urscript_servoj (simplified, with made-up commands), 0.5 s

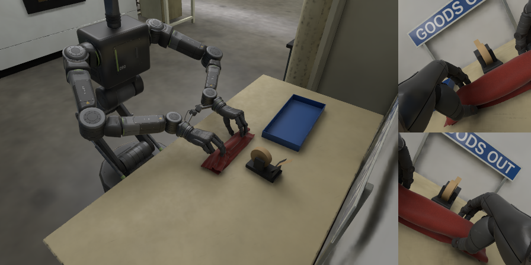R joints 73 29 -88 87 -13 -52 100, 685 -71 840, 64 15 -76, 76 0 65, 41, tips 15 10 125, 25 66 127, 7 66 127, -11 43 56, -22 42 51. L joints 72 30 -87 88 -12 -51 99, 684 82 838, 63 -15 -76, -77 0 -64, 40, tips 15 -11 125, 25 -67 127, 7 -66 126, -10 -43 56, -22 -42 51. Torso joints 223. Base. Camera 1105 -717 1592, -48 60 -64, 78 63 0
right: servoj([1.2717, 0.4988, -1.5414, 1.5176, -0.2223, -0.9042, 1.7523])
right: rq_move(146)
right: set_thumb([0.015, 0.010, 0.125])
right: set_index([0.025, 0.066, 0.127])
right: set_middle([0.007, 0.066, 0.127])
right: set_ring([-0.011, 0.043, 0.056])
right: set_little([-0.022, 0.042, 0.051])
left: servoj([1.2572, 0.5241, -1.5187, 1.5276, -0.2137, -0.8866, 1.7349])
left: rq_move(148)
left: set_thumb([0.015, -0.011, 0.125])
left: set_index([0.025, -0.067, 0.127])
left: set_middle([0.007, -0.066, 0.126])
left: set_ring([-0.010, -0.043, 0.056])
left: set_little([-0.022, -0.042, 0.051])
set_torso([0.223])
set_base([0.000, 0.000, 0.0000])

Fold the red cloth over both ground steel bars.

right: servoj([1.2724, 0.4585, -1.5234, 1.4137, -0.2546, -0.8412, 1.7636])
right: rq_move(184)
right: set_thumb([0.020, 0.060, 0.109])
right: set_index([0.020, 0.041, 0.117])
right: set_middle([0.005, 0.042, 0.116])
right: set_ring([-0.011, 0.044, 0.055])
left: servoj([1.2634, 0.4823, -1.5034, 1.4239, -0.2299, -0.8251, 1.7345])
left: rq_move(187)
left: set_thumb([0.020, -0.062, 0.109])
left: set_index([0.021, -0.042, 0.118])
left: set_middle([0.006, -0.044, 0.117])
left: set_ring([-0.011, -0.043, 0.056])
left: set_little([-0.021, -0.041, 0.051])
